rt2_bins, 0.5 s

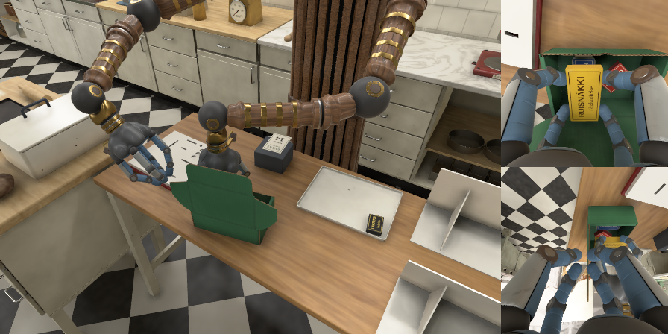R 777 -279 216, -3 62 -79, -74 52 44, 20, tips 0 -20 179, 20 0 179, 0 19 179, -20 0 179. L 676 -144 107, 0 0 -100, -76 65 0, 76, tips 0 49 178, 47 -3 178, 2 -47 178, -47 2 178. Base. Camera 1333 276 863, -69 -33 -65, -41 91 -3

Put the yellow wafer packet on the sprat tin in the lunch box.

0 128 128 128 128 128 128 229 128 128 128 128 128 128 128 128 128 128 128 128 133 129 93 123 127 128 176 128 128 128 128 128 128 128 128 128 128 128 128 128 128 128
